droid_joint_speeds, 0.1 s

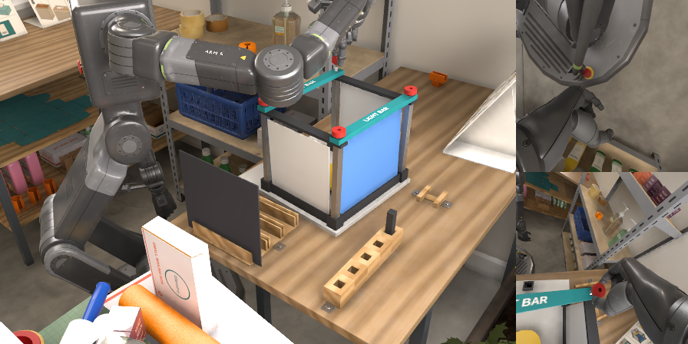R joints 82 40 -63 78 105 -83 -44, 525 -174 1087, 1 0 -100, 16 99 0, 13, tips 16 27 124, 16 65 125, 7 45 63, -10 43 56, -22 42 51. L joints -2 16 -70 32 -24 -23 1, 56 309 388, 14 72 -68, -8 69 72, 27, tips 15 -17 124, 15 -76 126, 7 -44 74, -10 -40 66, -21 -39 59. Torso joints 334. Base. Camera -68 -1364 1629, 24 79 -56, 95 -32 -5

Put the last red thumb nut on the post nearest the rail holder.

[-0.01, 0.04, -0.05, 0.05, 0.03, 0.05, 0.00, 1.00, 0.000, 0.000, 0.000, 0.000, 0.000, 0.000, 0.000, 0.000, 0.000, 0.000, 0.000, 0.000, 0.000, 0.000, 0.000, 0.00, -0.01, 0.00, -0.03, -0.01, 0.01, 0.01, 0.72, 0.000, 0.000, 0.000, 0.000, 0.000, 0.000, 0.000, 0.000, 0.000, 0.000, 0.000, 0.000, 0.000, 0.000, 0.000, 0.002, 0.000, 0.000, 0.00]
